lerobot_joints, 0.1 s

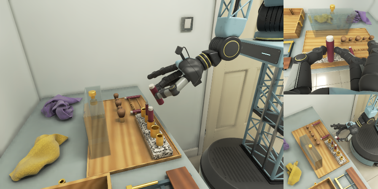R joints -41 39 -4 134 31 -51 89, 646 298 174, 84 11 -53, 13 -99 -1, 20, tips 0 -24 176, 30 110 168, 0 20 178, -30 111 167. Torso joints 574. Base. Camera 697 876 417, 2 -92 -40, -100 -1 -4
{"j1.pos": -41.2, "j2.pos": 39.2, "j3.pos": -4.4, "j4.pos": 134.3, "j5.pos": 31.2, "j6.pos": -50.8, "j7.pos": 89.1, "grip.pos": 13, "thumb_x.pos": 0.0, "thumb_y.pos": -23.6, "thumb_z.pos": 175.6, "index_x.pos": 30.3, "index_y.pos": 110.3, "index_z.pos": 167.9, "middle_x.pos": 0.0, "middle_y.pos": 19.7, "middle_z.pos": 178.2, "ring_x.pos": -30.3, "ring_y.pos": 110.6, "ring_z.pos": 167.3, "t1.pos": 573.8, "forward.pos": 0.0, "left.pos": 0.0, "turn_left.pos": 0.0}

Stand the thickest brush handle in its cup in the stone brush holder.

{"j1.pos": -47.5, "j2.pos": 46.9, "j3.pos": -3.5, "j4.pos": 131.3, "j5.pos": 39.5, "j6.pos": -68.1, "j7.pos": 91.4, "grip.pos": 3, "thumb_x.pos": 0.0, "thumb_y.pos": -20.2, "thumb_z.pos": 174.3, "index_x.pos": 30.3, "index_y.pos": 110.2, "index_z.pos": 168.0, "middle_x.pos": 0.0, "middle_y.pos": 15.7, "middle_z.pos": 176.8, "ring_x.pos": -30.3, "ring_y.pos": 111.0, "ring_z.pos": 167.1, "t1.pos": 573.8, "forward.pos": -0.1, "left.pos": 0.0, "turn_left.pos": 0.0}
